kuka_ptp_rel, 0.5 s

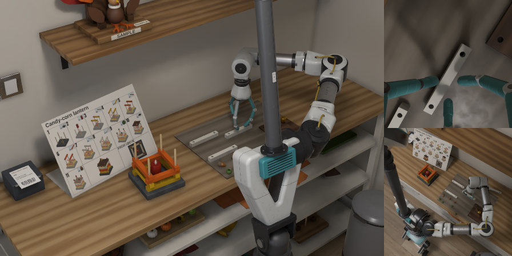R joints 126 57 -110 102 -78 88 39, 548 -250 52, 0 0 -100, -100 -6 0, 34, tips 0 -23 200, 20 12 199, -20 12 199. Torso joints 187. Base. Camera -1100 1053 1482, 69 -45 -57, -54 -84 0

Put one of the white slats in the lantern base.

PTP_REL {A1 -2.55, A2 0.37, A3 -0.60, A4 0.67, A5 -1.98, A6 -2.51, A7 0.33}
GRIP(34.2)
